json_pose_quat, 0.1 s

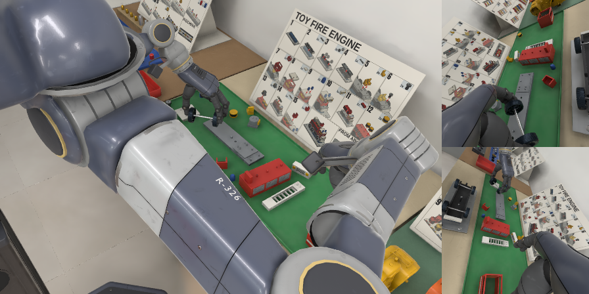R 441 -288 191, 0 0 -100, 46 89 0, 96, tips 15 -9 124, 24 101 126, 6 103 125, -10 40 66, -22 39 60. L 450 142 88, -1 1 -100, -63 77 1, 76, tips 15 -4 125, 23 -96 126, 6 -95 125, -11 -43 56, -22 -42 51. Base. Camera -5 -564 748, 43 59 -68, 81 -58 1
{"right": {"position": [0.441, -0.288, 0.191], "rotation": [0.000, -0.239, -0.971, -0.002], "gripper": 0.096, "thumb": [0.015, -0.009, 0.124], "index": [0.024, 0.101, 0.126], "middle": [0.006, 0.103, 0.125], "ring": [-0.010, 0.040, 0.066], "little": [-0.022, 0.039, 0.060]}, "left": {"position": [0.450, 0.142, 0.088], "rotation": [0.000, 0.337, -0.942, -0.008], "gripper": 0.076, "thumb": [0.015, -0.004, 0.125], "index": [0.023, -0.096, 0.126], "middle": [0.006, -0.095, 0.125], "ring": [-0.011, -0.043, 0.056], "little": [-0.022, -0.042, 0.051]}, "base": [0.000, 0.000, 0.000]}

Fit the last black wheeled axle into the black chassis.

{"right": {"position": [0.441, -0.289, 0.191], "gripper": 0.095, "index": [0.024, 0.103, 0.126], "ring": [-0.010, 0.040, 0.065], "little": [-0.021, 0.039, 0.060]}, "left": {"position": [0.404, 0.103, 0.098], "rotation": [0.002, 0.468, -0.883, -0.008], "gripper": 0.061, "thumb": [0.015, -0.016, 0.125], "index": [0.023, -0.095, 0.127], "middle": [0.006, -0.086, 0.125], "ring": [-0.011, -0.043, 0.055], "little": [-0.022, -0.041, 0.051]}}
